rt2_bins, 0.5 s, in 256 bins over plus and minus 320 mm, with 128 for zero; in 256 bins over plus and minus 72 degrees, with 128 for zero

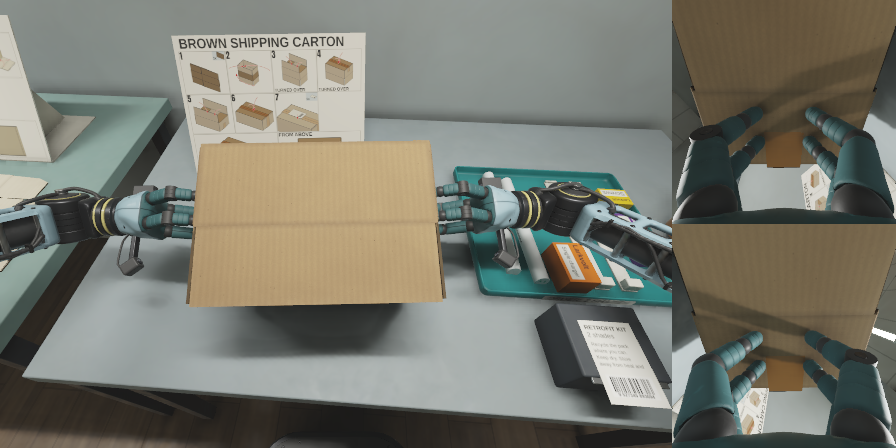R 451 -143 170, -2 100 0, -40 0 92, 43, tips 19 -30 131, 19 29 131, -19 30 131, -19 -30 131. L 444 194 170, 2 -100 0, 40 1 -92, 44, tips 19 30 132, 19 -30 131, -19 -30 131, -19 30 131. Base. Head 0 52. Camera 129 0 548, 62 0 -79, 0 -100 0

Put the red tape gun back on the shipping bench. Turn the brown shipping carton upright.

0 124 110 124 127 191 122 151 128 128 128 128 128 128 128 128 128 128 128 128 129 111 124 129 191 127 151 128 128 128 128 127 128 128 128 128 128 128 128 128 128 128 128 128
